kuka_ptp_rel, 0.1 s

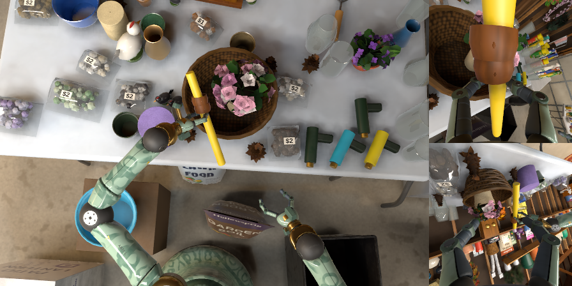R joints 111 15 -93 94 105 -29 -82, 427 174 259, 16 85 -50, -94 28 18, 54, tips 0 -32 97, 0 32 97. L joints 97 99 -78 95 -77 39 -53, 441 470 259, 88 -8 -46, 30 -68 67, 15, tips 0 10 93, 0 -16 96. Torso joints 264. Camera 259 225 1389, 13 14 -98, 75 -66 0

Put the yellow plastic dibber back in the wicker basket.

R: GRIP(54.3)
L: PTP_REL {A1 -0.50, A2 -0.09, A3 0.87, A4 0.01, A5 -5.38, A6 -0.24, A7 5.82}
L: GRIP(0.5)
